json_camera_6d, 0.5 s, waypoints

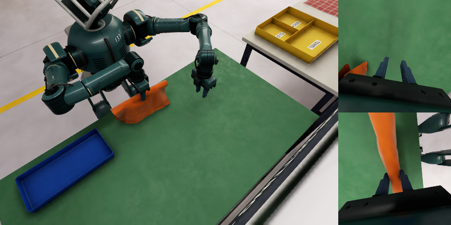R -131 -77 969, 2 57 82, -61 -65 46, 28. L 153 -96 983, 3 56 83, 60 65 -46, 34. Base. Camera 1755, -2 -57 -82
{"right": {"position": [-0.131, -0.077, 0.969], "rotation": [-0.795, 0.509, -0.330, -0.606, -0.647, 0.462], "gripper": 0.028}, "left": {"position": [0.153, -0.096, 0.983], "rotation": [0.796, -0.514, 0.320, 0.605, 0.648, -0.463], "gripper": 0.034}, "base": [0.000, 0.000, 0.000]}

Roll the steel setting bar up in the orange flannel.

{"right": {"position": [-0.145, -0.097, 0.973], "rotation": [-0.796, 0.511, -0.325, -0.605, -0.649, 0.460], "gripper": 0.018}, "left": {"position": [0.153, -0.096, 0.983], "rotation": [0.796, -0.514, 0.319, 0.605, 0.647, -0.464], "gripper": 0.034}, "base": [-0.001, 0.000, 0.000]}
